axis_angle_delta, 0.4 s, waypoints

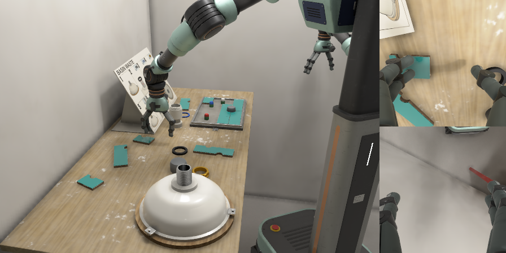R 432 -236 153, 0 0 -100, 0 100 0, 126, tips 0 -75 146, 12 74 147, -12 74 147. L 239 648 48, 0 0 -100, -67 -74 0, 85, tips 0 52 145, 12 -50 146, -12 -51 147. Base. Camera -942 918 643, 85 -29 -43, -32 -95 -1

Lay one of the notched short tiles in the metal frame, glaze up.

right position: 0.0 0.0 0.0; rotation: 0.40 -0.91 -0.02 0.1; index: 0.0 0.0 0.0; middle: 0.0 0.0 0.0
left position: 2.8 6.0 1.5; rotation: 0.95 0.08 -0.31 0.4; thumb: 0.0 0.0 0.0; index: 0.0 0.0 0.0
base: 0.0 0.0 0.0
